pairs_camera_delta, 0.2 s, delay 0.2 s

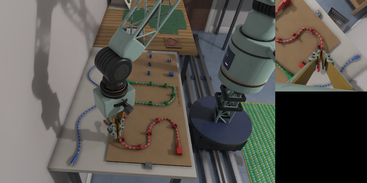R -89 165 853, -5 72 69, -82 37 -44, 6. Camera 757, 4 -72 -70

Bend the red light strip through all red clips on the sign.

position x=+14 y=-8 z=+14 rotation rx=-0.5 ry=+13.1 rz=+12.1 grip=-6
